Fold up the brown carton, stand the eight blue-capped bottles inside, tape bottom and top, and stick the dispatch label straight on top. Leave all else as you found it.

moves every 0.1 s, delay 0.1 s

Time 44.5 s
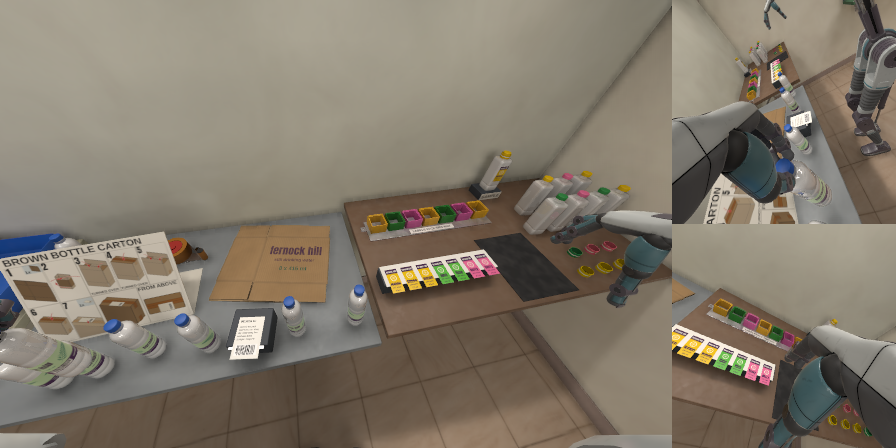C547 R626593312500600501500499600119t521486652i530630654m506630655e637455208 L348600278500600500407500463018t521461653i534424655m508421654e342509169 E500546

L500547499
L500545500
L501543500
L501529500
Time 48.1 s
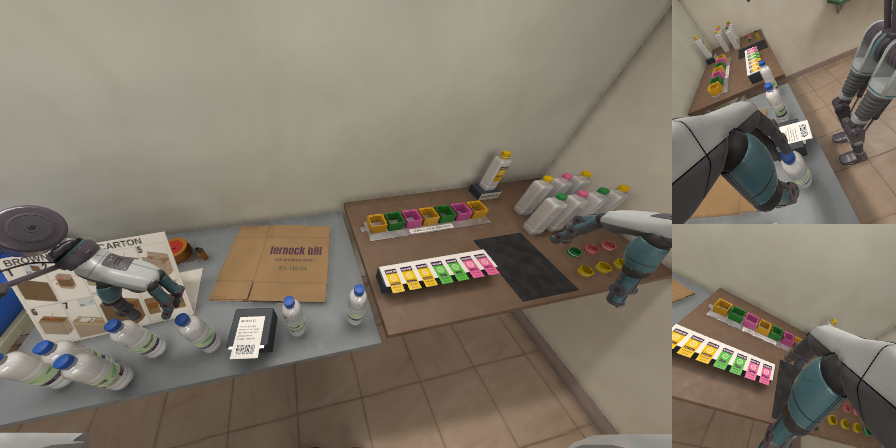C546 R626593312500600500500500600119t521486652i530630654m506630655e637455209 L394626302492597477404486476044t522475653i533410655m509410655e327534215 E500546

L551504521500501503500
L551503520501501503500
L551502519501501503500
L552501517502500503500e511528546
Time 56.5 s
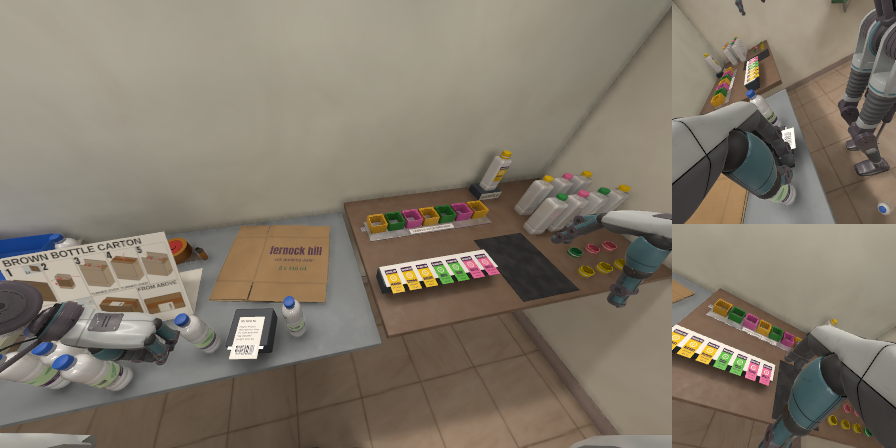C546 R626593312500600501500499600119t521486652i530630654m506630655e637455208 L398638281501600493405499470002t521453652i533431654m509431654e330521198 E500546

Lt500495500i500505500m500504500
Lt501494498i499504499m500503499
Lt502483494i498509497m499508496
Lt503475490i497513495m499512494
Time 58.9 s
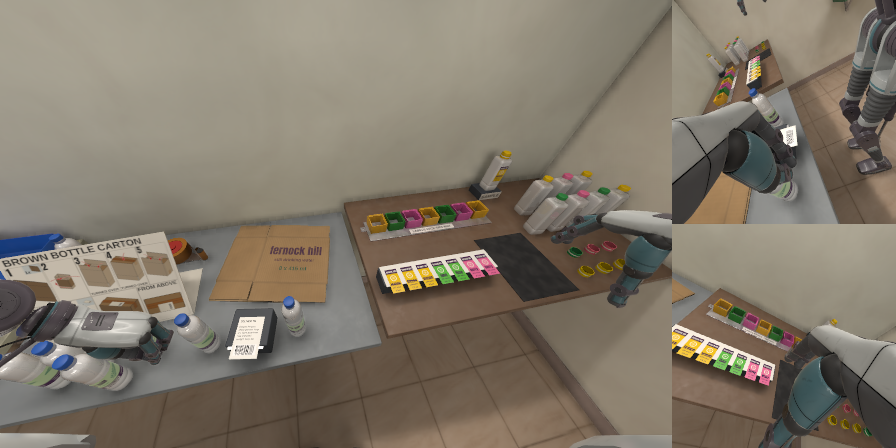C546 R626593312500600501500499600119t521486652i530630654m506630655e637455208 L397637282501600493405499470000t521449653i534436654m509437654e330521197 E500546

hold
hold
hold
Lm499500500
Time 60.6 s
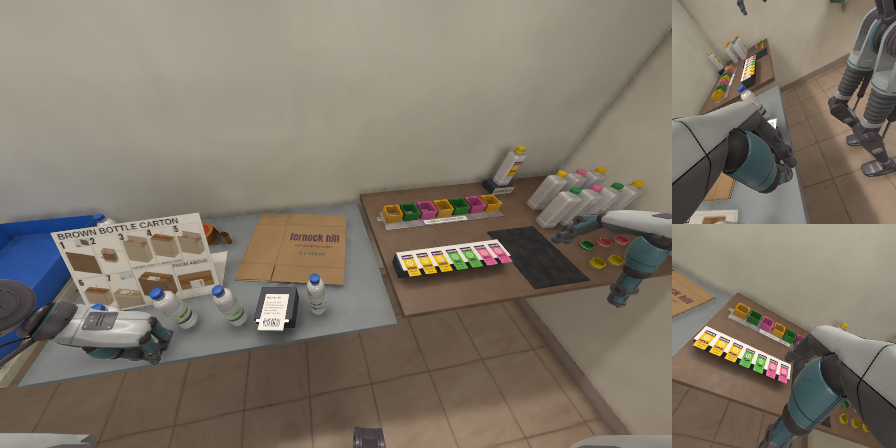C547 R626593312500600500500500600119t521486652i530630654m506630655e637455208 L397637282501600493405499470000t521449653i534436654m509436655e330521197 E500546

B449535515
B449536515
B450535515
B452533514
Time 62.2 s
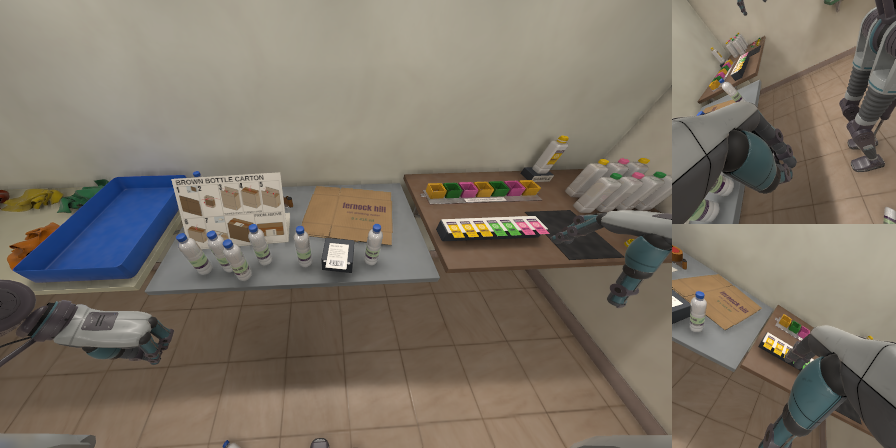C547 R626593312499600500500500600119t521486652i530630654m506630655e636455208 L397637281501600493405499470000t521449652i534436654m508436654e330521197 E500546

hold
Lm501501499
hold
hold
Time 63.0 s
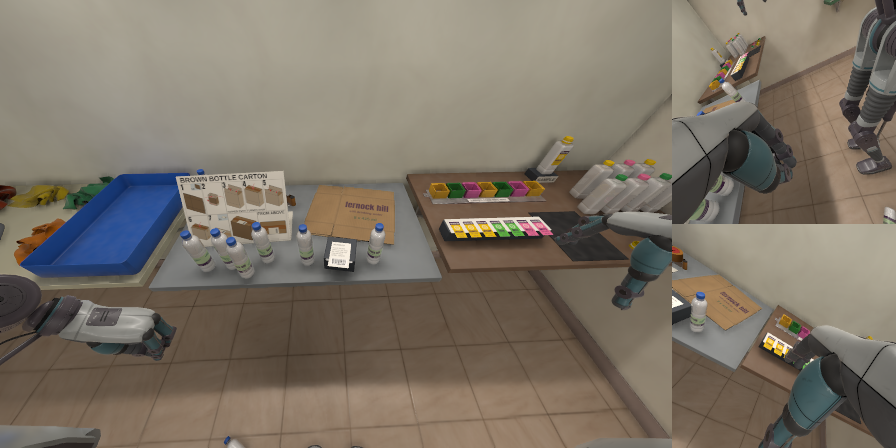C547 R629592309500600501503499600119t521486652i530630654m506630655e636455205 L398637285501600493404499472000t521449652i534436654m509436654e329521203 E502546

Lm499501500 E620538
E641545
E651549
E649548
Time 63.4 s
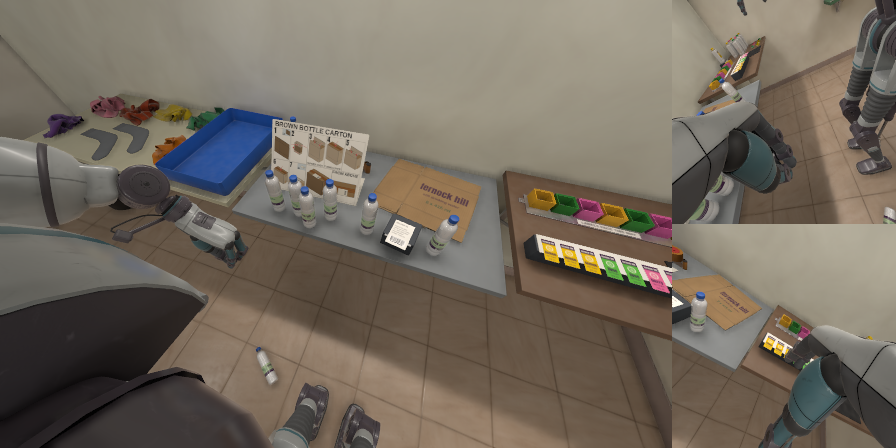C555 R651589246500600501547499588119t521486652i530630654m506630655e612452149 L434634326498600494402499517000t521449652i534436654m509436654e336517282 E528555

E636544
E613536
E581526
E547515
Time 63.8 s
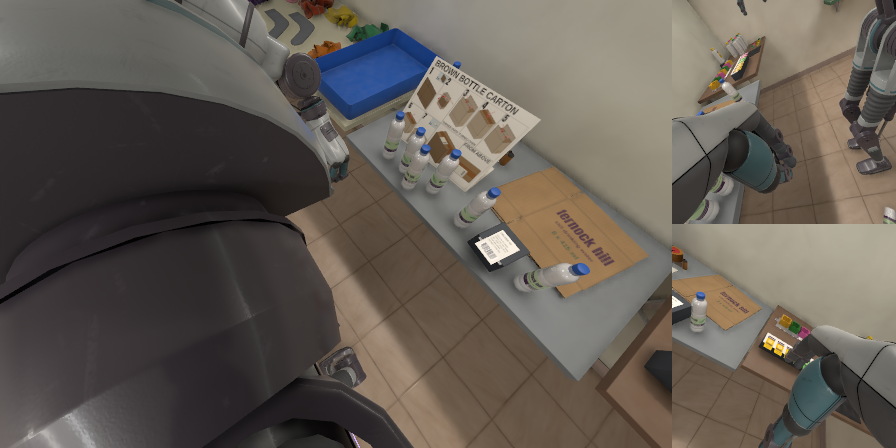C567 R634586160500600501589499546119t521486652i530630654m506630655e547448103 L500630350494600496429499570000t521449652i534436654m508436654e395514369 E562566

hold
hold
hold
hold
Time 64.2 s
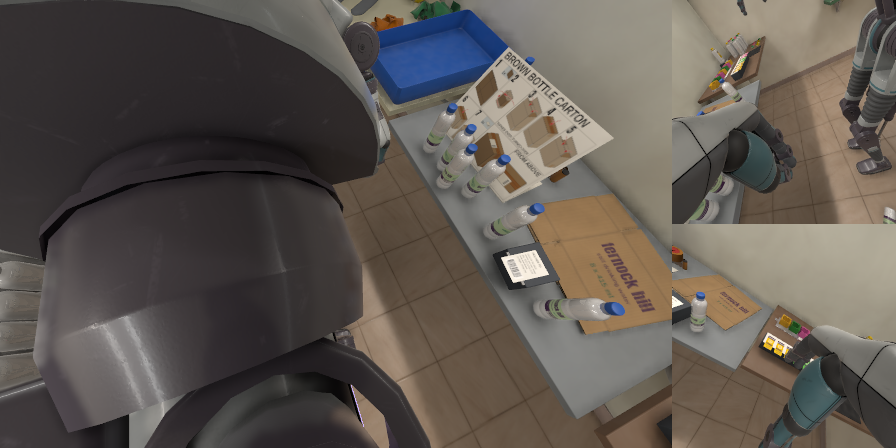C569 R620585141500600501595499531119t521486652i530630654m506630655e525447098 L519630349494600497441499581000t521449652i534436654m508436654e418513386 E572569

hold
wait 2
Le504494501
Le508488502
Le510487502
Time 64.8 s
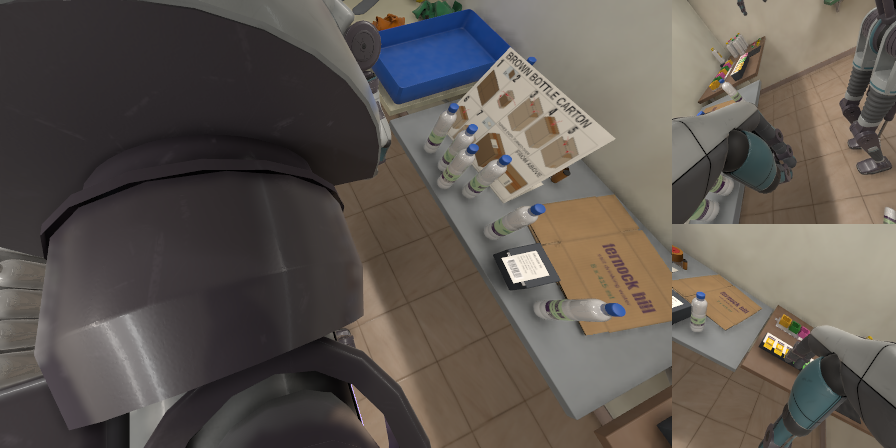C570 R620585141500600500595499531119t521486652i530630654m506630655e525447098 L519629349494600497441499581000t521449652i534436654m508436654e419512386 E572569

Le509487502
Le510487502
Le510487502
Le510488502
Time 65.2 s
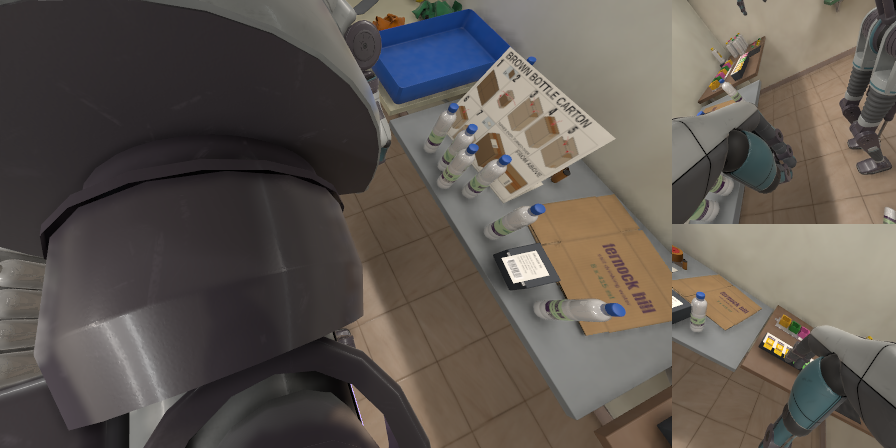C570 R620585141500600500595499531119t521486652i530630654m506630655e525447098 L519629349494600497441499581000t521449652i534436654m508436654e423506387 E572569

Le510488501
Le511487501
Le512487501
Le511487501
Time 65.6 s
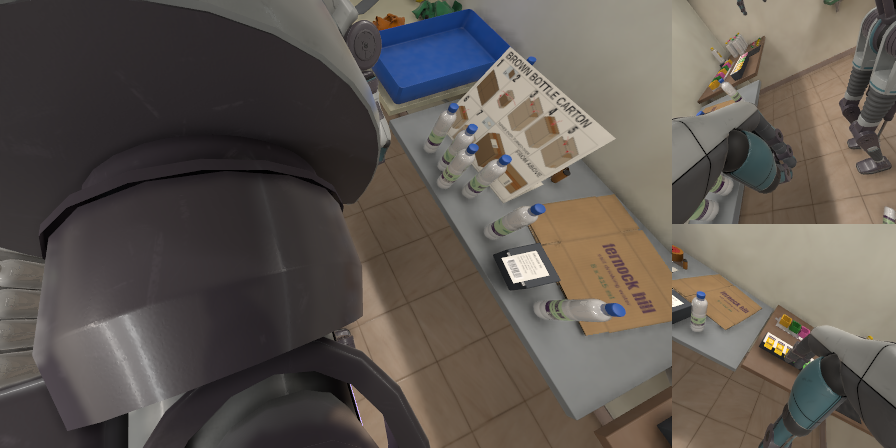C570 R620585140500600500595500531119t521486652i530630654m506630655e525447099 L519629349494600497441499581000t521449652i534436654m508436654e428501387 E572569

Le512488501
Le512487501
Le513487501
L500500500e513488501
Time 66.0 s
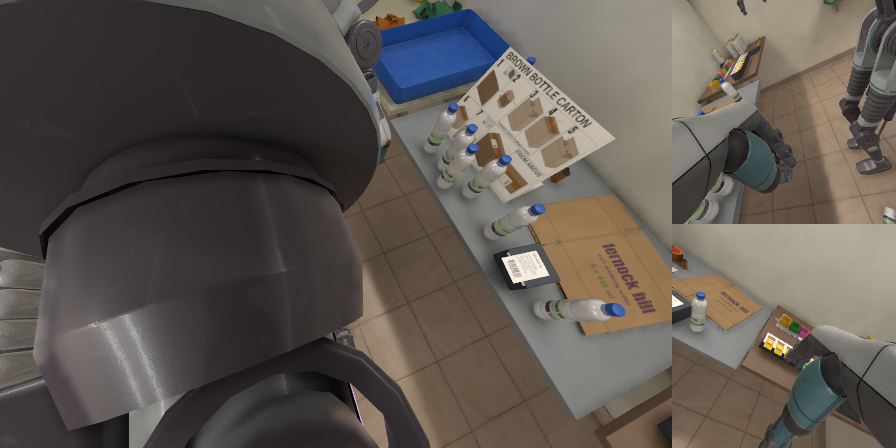C570 R620585141500600500595499531119t521486652i530630654m506630655e525447099 L519629349494600497441499581000t521449652i534436654m508436654e433495388 E572569

Le513488500
Le513488500
Le514489500
Le513488500
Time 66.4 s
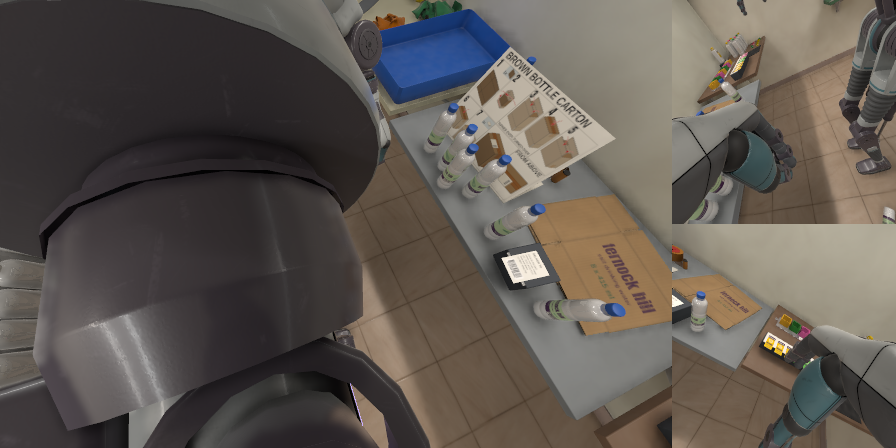C570 R620585141500600501595499531119t521486652i530630654m506630655e525447098 L519629349494600497441499581000t521449652i534436654m508436654e439490388 E572569

Le514490500
Le513489499
Le514490499
hold
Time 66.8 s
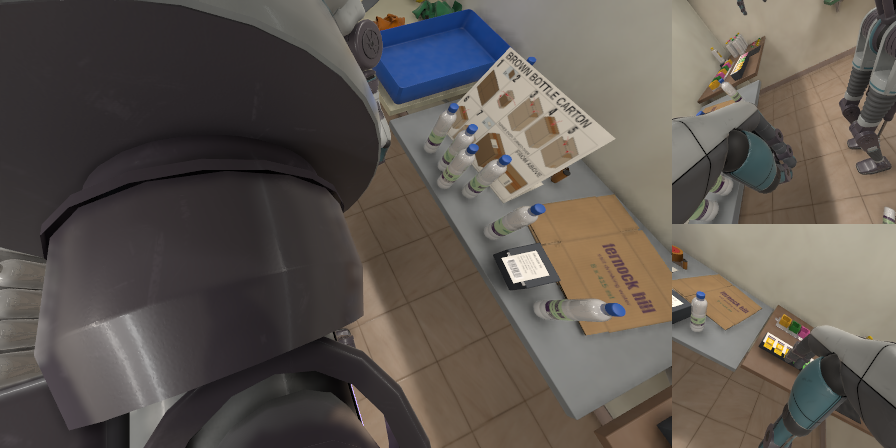C570 R620585141500600500595500531119t521486652i530630654m506630655e525447098 L519629349494600497441499581000t521449652i534436654m508436654e445485388 E572569

hold
hold
L499507498499501500500
L498515495498502501500t499505501i501494501m501494501
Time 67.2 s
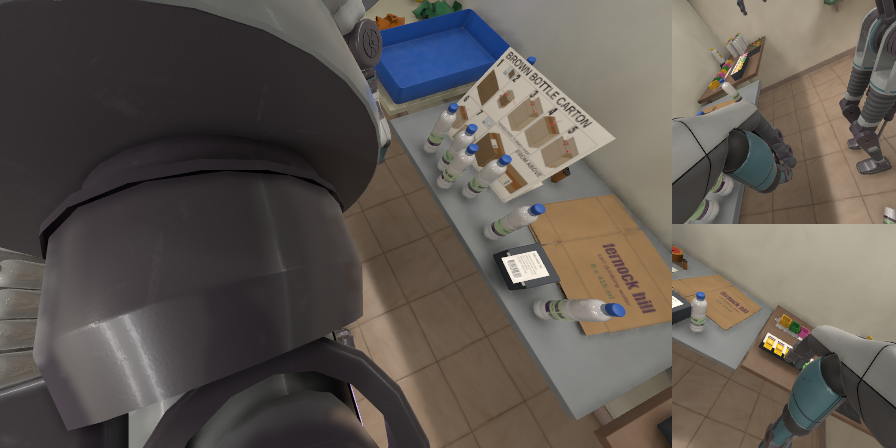C570 R620584140500600501595499531119t521486652i530630654m506630655e525447099 L519629349494600497442499581000t521449652i534436654m508436654e447484388 E572569

L497527491497503502500t499525503i503475503m502475503
L498537488496504502500t500538502i501460502m501460502
L499545484494503502500t500541500i500467500m500463499e509552519
L501548482493502502500t500527498i497481498
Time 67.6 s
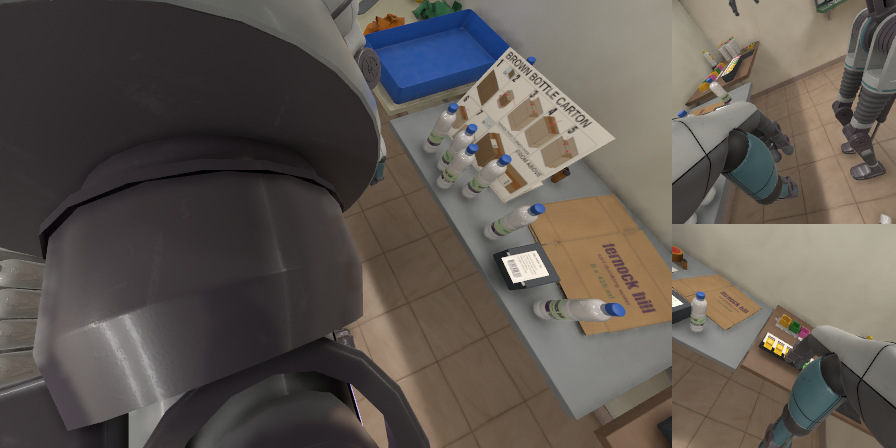C570 R620585141500600501595500531119t521486652i530630654m506630655e525447099 L518643344491599492446502584053t520478655i536405657m510404657e449496393 E572569

L502549481492499502500t501513498i498487498m499488498
L502550480491497502500
L502549483491494501500
L499550487492492501500
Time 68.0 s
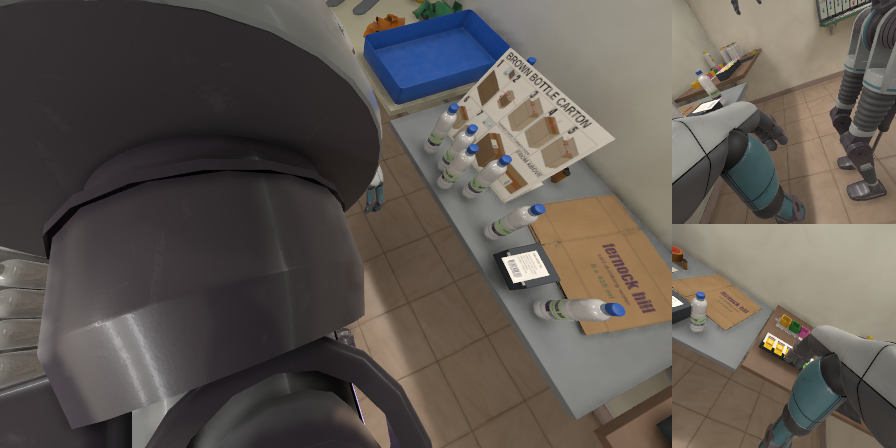C570 R621585141500600501595499531119t521486652i530630654m506630655e525448098 L519665336488597479444511582089t521497653i533388655m509387655e447527398 E572569

L494551490492489502500
L488550493492488503500
L480548497493487504500
L474546501494485504500
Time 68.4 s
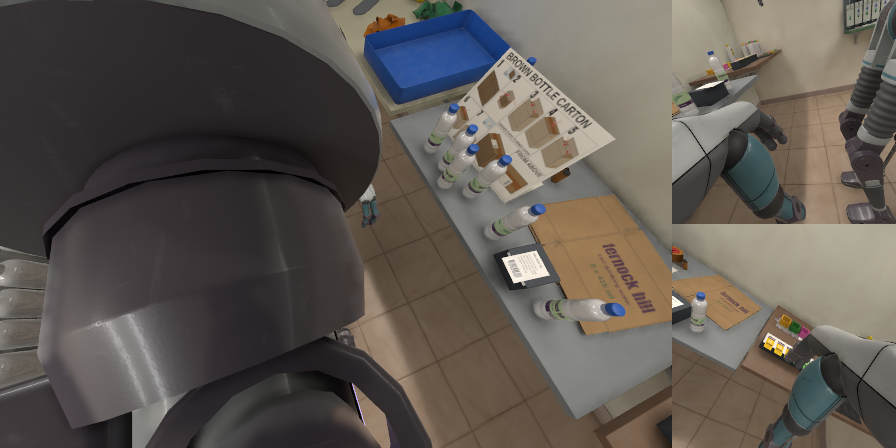C570 R621585141500600501595499531119t521486652i530630654m506630655e525448098 L516686331489593465431518570090t521497653i533387655m509387655e436556393 E572569

L471544507495484505500
L469542511496485505500e468529476
L469536512498486505500e463529471
L468531512499487506500e464525470
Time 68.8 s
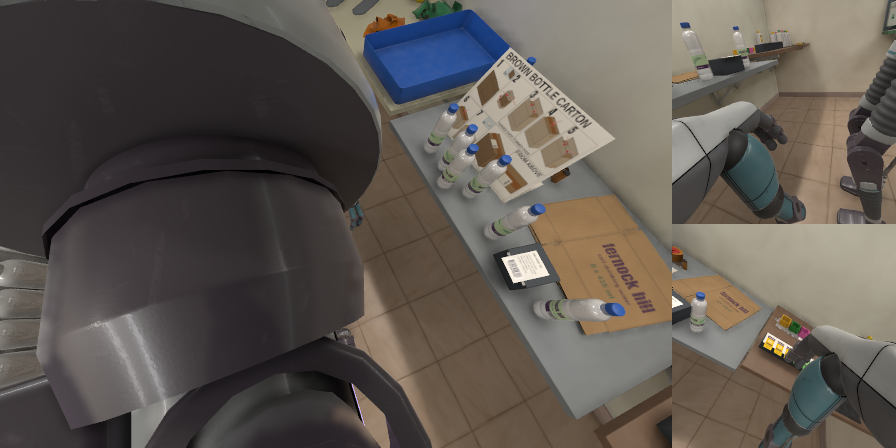C570 R620585141500600501595499531119t521486652i530630654m506630655e525448098 L502705334491589455416517551090t521497653i533387655m509387655e425570384 E572569

L472522512499489505500e470515475
L474517510500491504500e475509479
L476513510500493504500e479506482
L476511510501493504500e483503486
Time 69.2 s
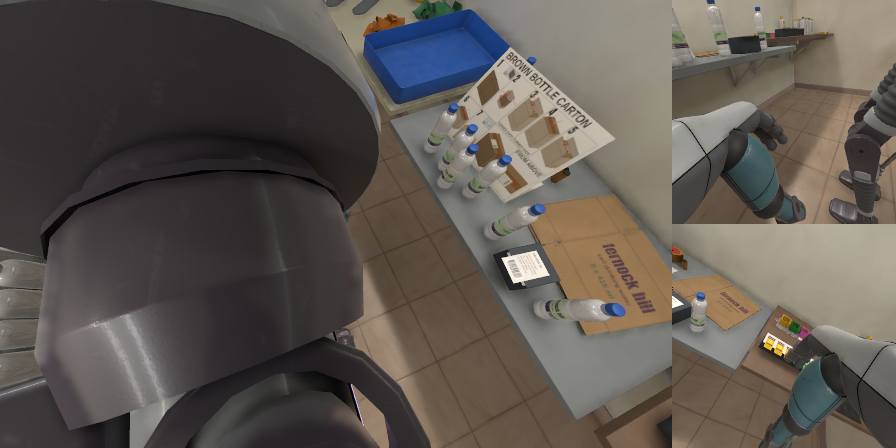C570 R620585141501600501595499531119t521486652i530630654m506630655e525447098 L490713339493587452408512536090t521497653i533387655m509387655e411578372 E572569

L476511509501493504500e486501489
L476511509500493504500e485504486
L476511509500494504500e483504483
L476511510500494504500e486502486
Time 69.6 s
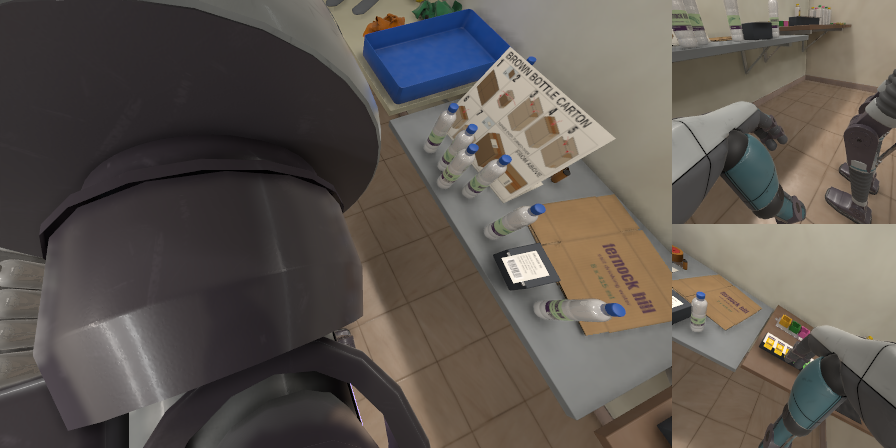C570 R620585140500600501595499531119t521486652i530630654m506630655e525447098 L479718343492587451404506527090t521497653i533387655m509387655e404579366 E572569

L479510509500494504500e490503489
L480510507500494504500e493501493
L487506506501496503500e495499496
L490504504501497502500e496499497
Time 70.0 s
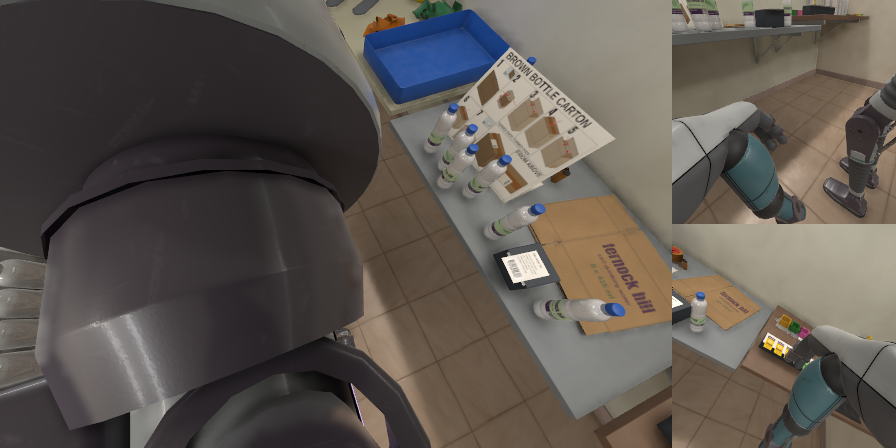C569 R620585141500600501595499531119t521486652i530630654m506630655e525447098 L471722346492586450402501518090t521497653i533387655m509387655e399581361 E572569

L496502502
hold
hold
hold
hold
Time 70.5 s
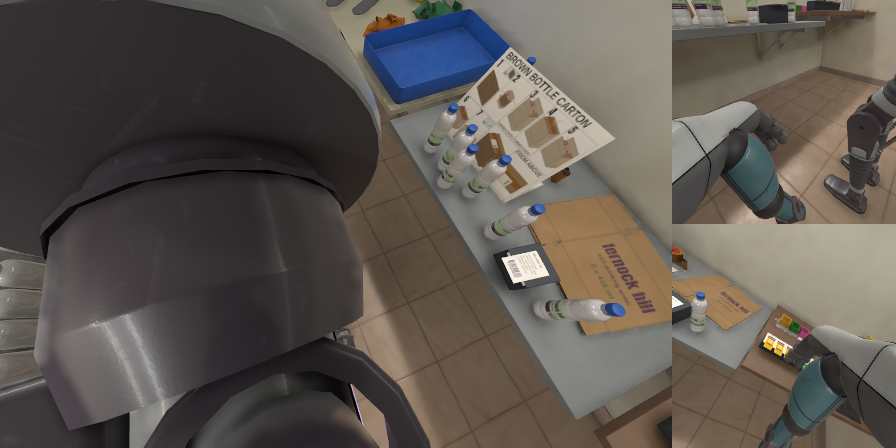C570 R620585141500600501595499531119t521486652i530630654m506630655e525447098 L469723347492587451401500516090t521497653i533387655m509387655e398581360 E572569

R500503500 L498502499e498504496
R500508500500500501500e503506501 L496506499499500501500e494511487
R500514500e505510503 L495511498e492518482
R500517500e503513505 L497514499e494521482
R500519500499500500500e501516506 L499518500e496524482
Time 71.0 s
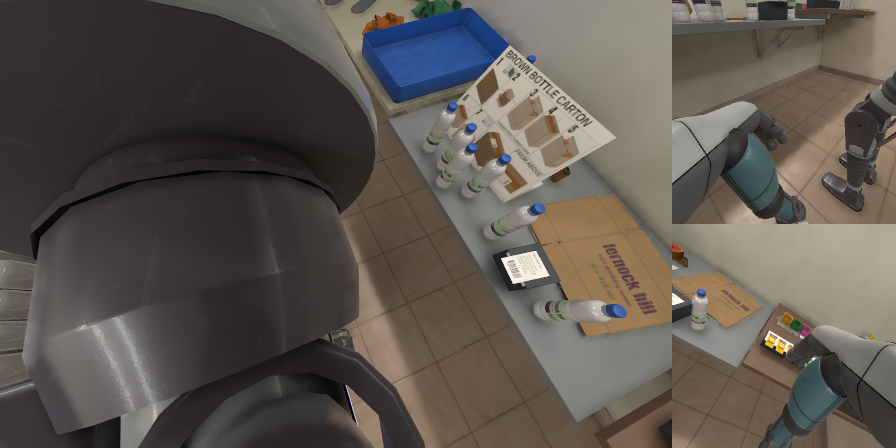C570 R618586140499600500595501531119t521486652i530630654m506630655e524447098 L465723345491586450401499516090t521497653i533387655m509387655e393582354 E572569

R500522500e500521504 L500522500500500500500e497529482
R500524500500500500500e499525501 L500525500e499532481
R499524500e498525500 L501525501e500531483
R500522500e498523502 L501523500e500528486
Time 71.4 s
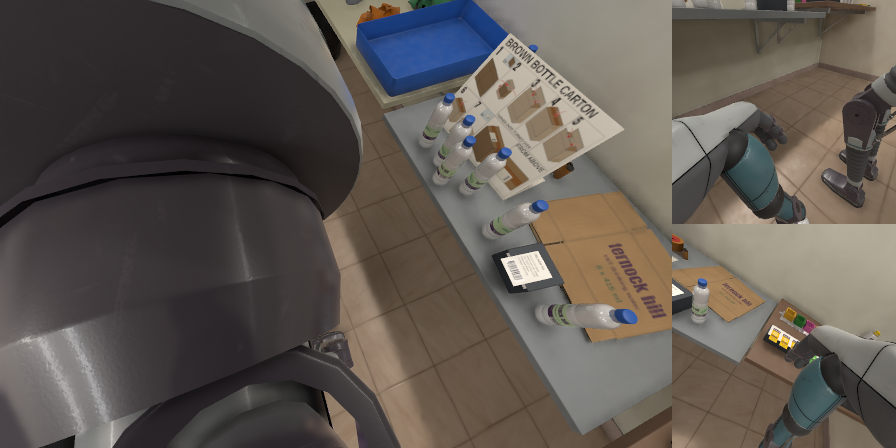C570 R610585137499600500595501531119t521486652i530630654m506630655e517446096 L456722342491586450401499516090t521497653i533387655m509387655e385584344 E572569

R500521499e499520506 L501521500e500525489
R500519500e499518508 L501520501e499524490
R500519500e499518506 L501520501e500524491
R500519500e499518505 L502519500e500523491
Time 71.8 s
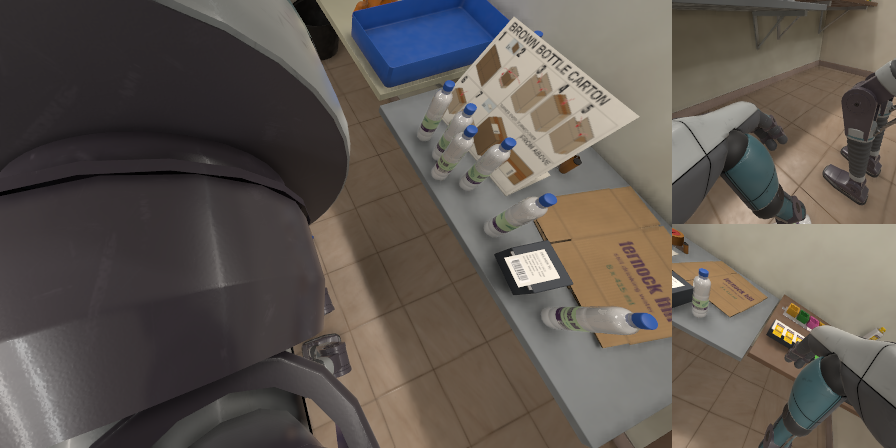C570 R604583135499600500595501531119t521486652i530630654m506630655e510444096 L450720341491586450401499516090t521497653i533387655m509387655e379585337 E572569

R500520500e499519504 L501520500e500524492
R500519500e499518505 L501519500e500523492
R500518500e499518505 L501519500e500523492
R500519500e498520502 L501520501e501524492
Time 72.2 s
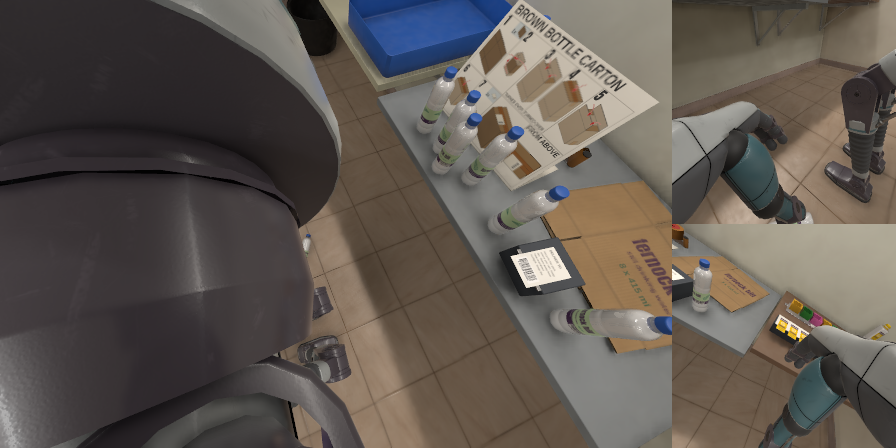C570 R600582134499600500595501531119t521486652i530630654m506630655e506442097 L447718340491586450401499516090t521497653i533387655m509387655e376585332 E572569

R500520500e499520502 L502520501e501524493
R500521500e499521501 L501521500e501524492
R500520500e499520501 L501520500e501524493
R500519500e499519502 L501520500e501523493
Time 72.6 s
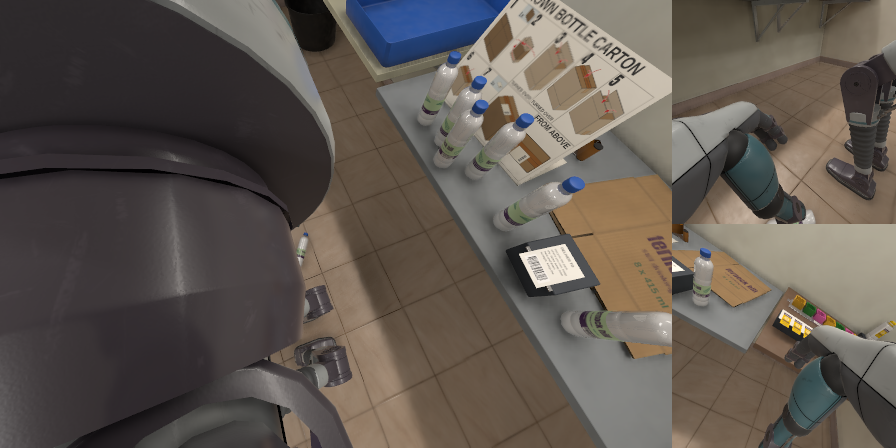C570 R598580133499600500595501531119t521486652i530630654m506630655e503440097 L445717339491586450401499516090t521497653i533387655m509387655e373585328 E572569

R500520500500500499500e499520500 L501521500501500500500e501523493
R500520500e499520500 L501520500e501523493
R500520500e499521499 L501520501e502523494
R500521500e499522498 L501521500e502524494
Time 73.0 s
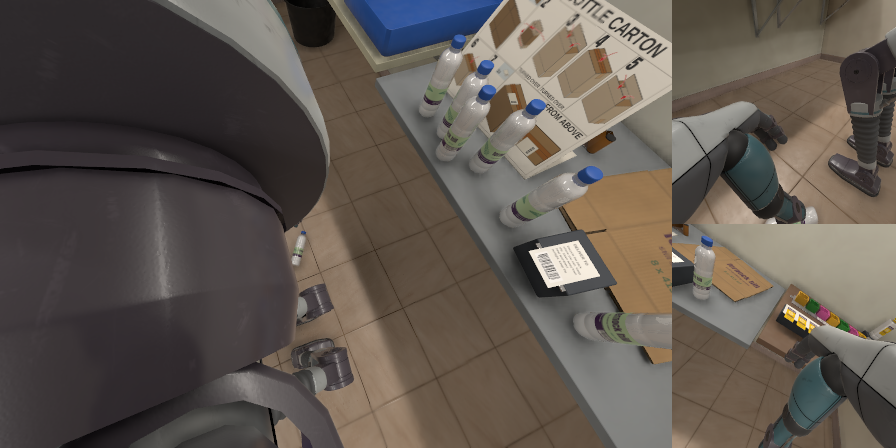C570 R596580132500600500595500531119t521486652i530630654m506630655e501440096 L443717338491586450401499516090t521497653i533387655m509387655e372586325 E572569

R500521500e499522498 L501521500500500499500e502525493
R500520500e500521500 L501520500e502524493
R500519500e500519501 L500520500e502522494
R500520500e500520500 L500521500e503523494
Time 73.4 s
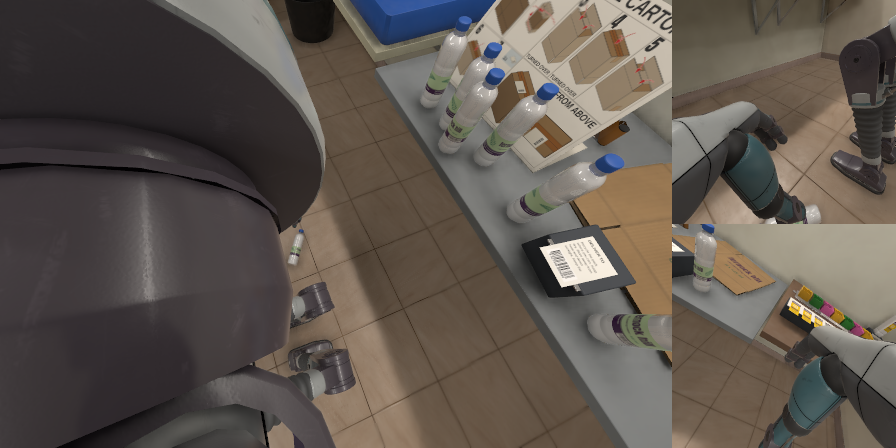C570 R594580132500600500595500531119t521486652i530630654m506630655e499440095 L442717338492586450401500516090t521497653i533387655m509387655e371588321 E572569

R500520500e499521499 L501520501e503524493
R500520500e499521499 L501520500e503524493
R501519500e499520501 L500520500e503523493
R501519500e500519503 L500520500e503524493
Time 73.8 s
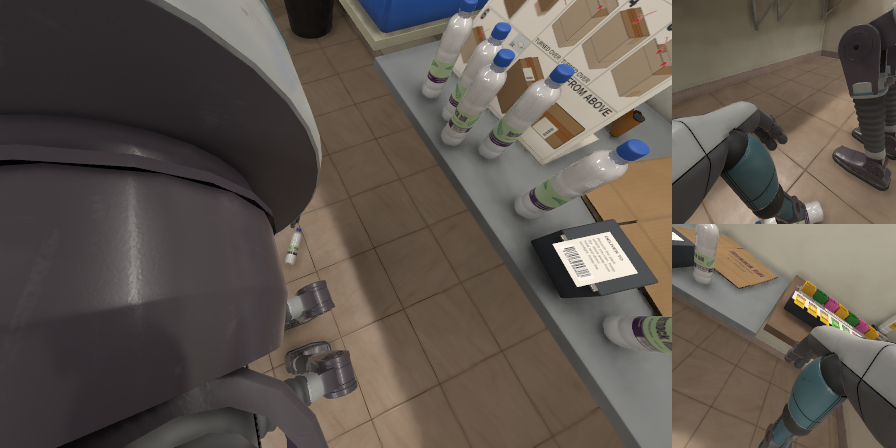C570 R591579131500600500595500531119t521486652i530630654m506630655e496440094 L440717337492586450401500516090t521497653i533387655m509387655e370589318 E572569

R500517501e499516506 L501518501e502523492
R500514500e499512511 L501515500e501520493
R500510500e499508508 L501511500e501516493
R500506500501500499500e500505503 L501506500e501512492
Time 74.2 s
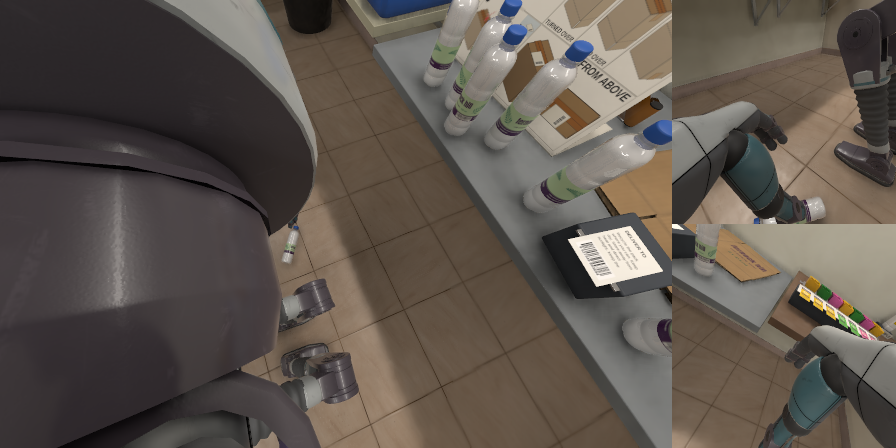C570 R589577130500600500595500531119t521486652i530630654m506630655e494438096 L438715336492586450401500516090t521497653i533387655m509387655e368589314 E572569

Re499503499 Le502507494
L500501500
hold
L500501500
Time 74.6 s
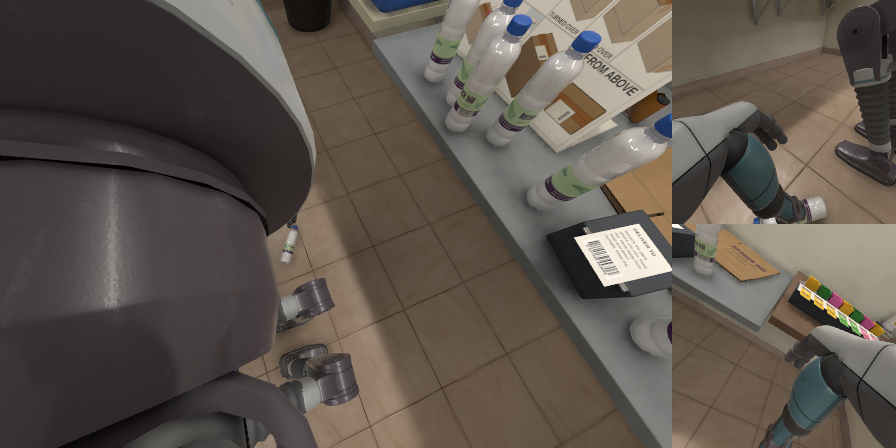C569 R589576130501600501595499531119t521486652i530630654m506630655e493437097 L437714336492586450401500516090t521497653i533387655m509387655e368590311 E572569

hold
R500501500 L500501500
R500505500e501505500 L499505500e501508494
R500512500e502511501 L498512500e503517490
R500520500500500501500e502518502 L498518499e504523489
